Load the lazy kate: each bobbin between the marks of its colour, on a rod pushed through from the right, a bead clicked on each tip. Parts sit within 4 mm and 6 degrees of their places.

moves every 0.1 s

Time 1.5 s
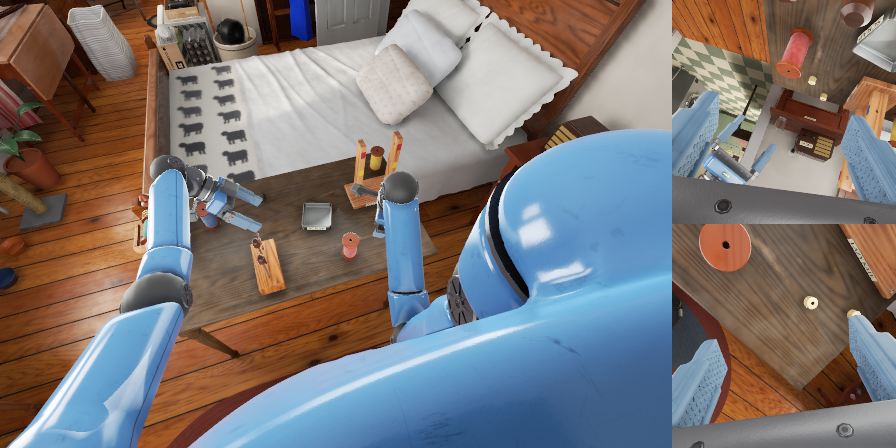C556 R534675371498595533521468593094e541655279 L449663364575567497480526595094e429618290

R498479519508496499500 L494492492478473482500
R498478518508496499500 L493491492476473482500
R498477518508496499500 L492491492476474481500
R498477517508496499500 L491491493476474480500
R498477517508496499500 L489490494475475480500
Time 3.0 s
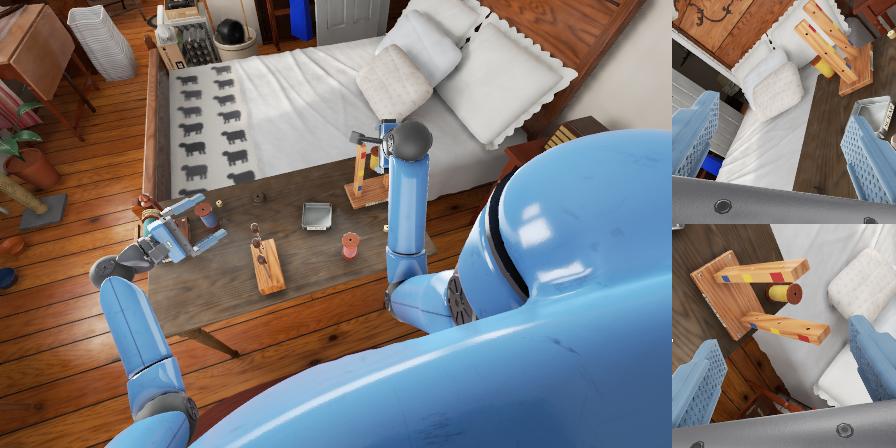C556 R531634399491570570498429571094e540651301 L426647354568510573537581454094e430649247

R498475514509496498500 L479496493477478474500
R497475514509496498500 L479497492477478474500
R498475514508496499500 L479498491478478473500
R498475514508496499500 L479499491479477473500
R498475514508497499500 L479500491480477473500
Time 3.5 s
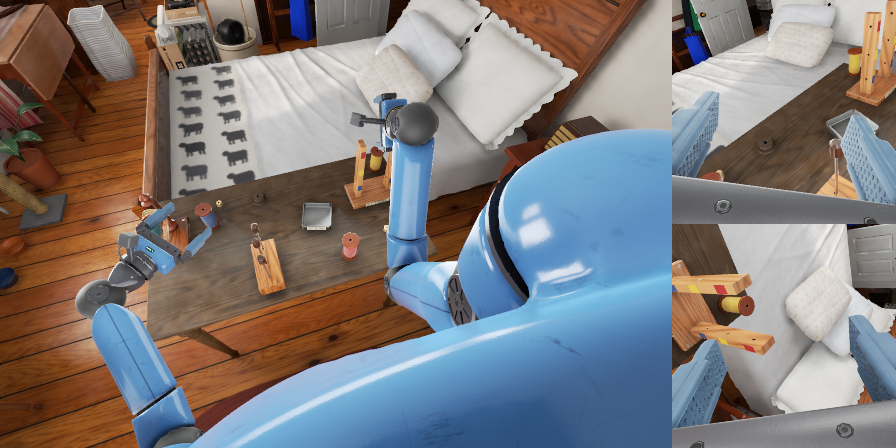C556 R530619407488559580491419558094e540648309 L414645350539518590586528457094e437653235

R498478512507497499500 L482501492483480476500
R498484509505497499500 L487502493487485481500
R498490505503499499500 L492502496492490488500
hold
R500500500501500500500
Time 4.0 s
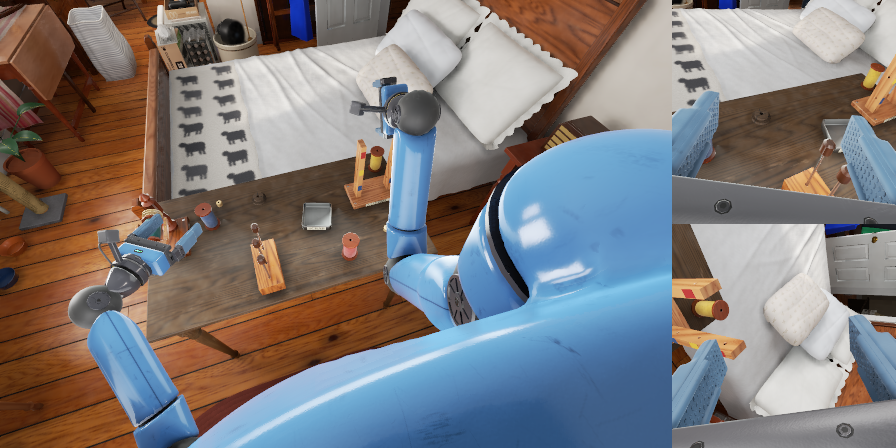C556 R529612410486553583488416552094e540646313 L409645347525526593597500474094e439654231

L500501500
hold
hold
R500502500
L500502499
hold
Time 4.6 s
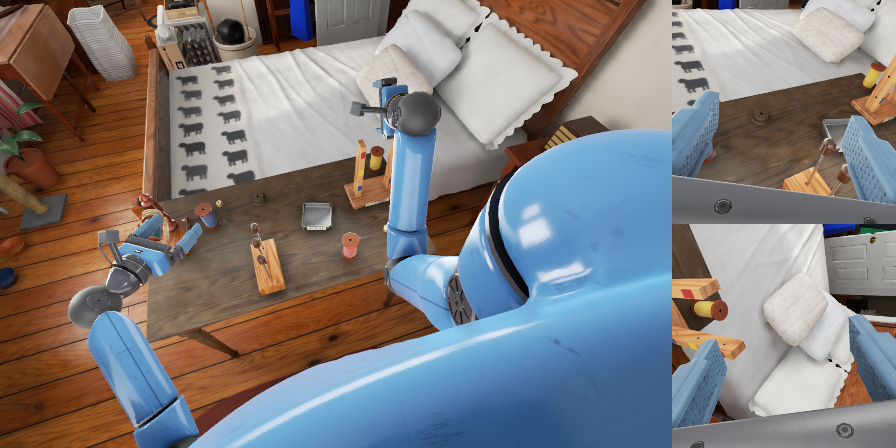C556 R529612410486553584488415552094e540646313 L409646347525526593596500474094e439654231

hold
hold
R500503499 L501502500
R500506499e500504501 L500505500e499504501
R500510500e500509502 L500510500e499510501
R500514500e500513503 L500514500e499514501
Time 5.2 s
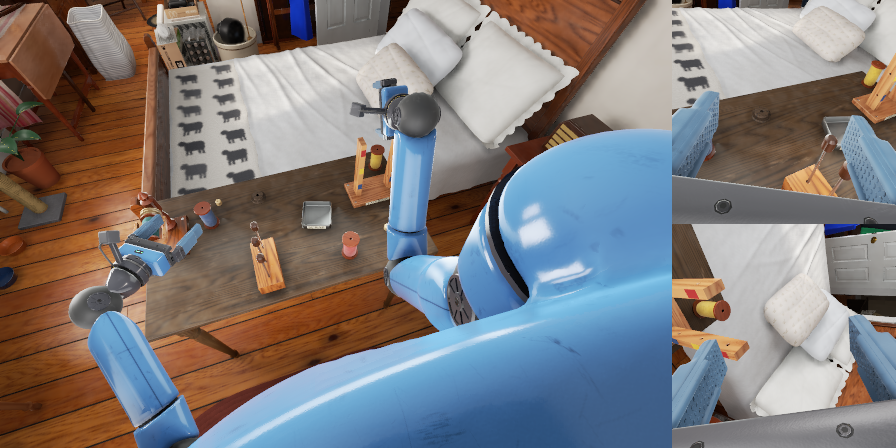C556 R529613410486553584488415552094e540645313 L409646347525526593596500474094e439653231

R500518500e500517503 L500518500e499518501
R500522500e500520501 L500522500e500520500
R500526500e500521499 L500525500e500521500
R500527500e501522497 L500527500e500521499
R500524500e500521500 L500524500e500521500
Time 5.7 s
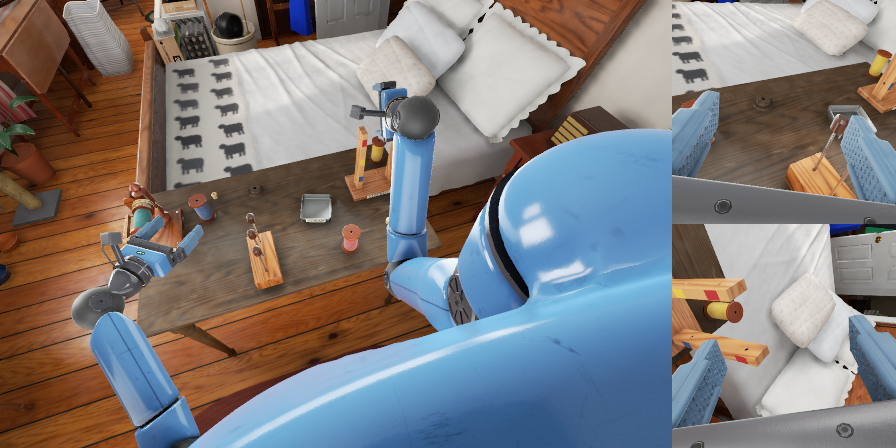C556 R529614410486553584488415552094e540646311 L409647347525526593596500474094e440653231

R500521500e500520502 L500521500e500520500
R500520500e500519502 L500521500e500520500
R500521500e500519501 L500522500e500520500
R500520500e500519502 L500520500e499520501
R500521499e500519502 L500521499e500520501
